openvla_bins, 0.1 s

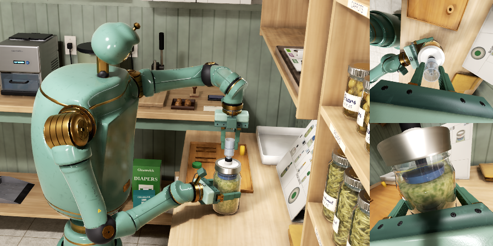R 156 230 1699, 89 -4 45, 44 33 -84, 98. L 152 76 1635, -3 94 35, 100 5 -4, 33. Base. Camera 901, 3 -93 -36

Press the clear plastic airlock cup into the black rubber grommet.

128 128 128 128 128 128 203 128 130 129 128 128 128 54 128 128 128
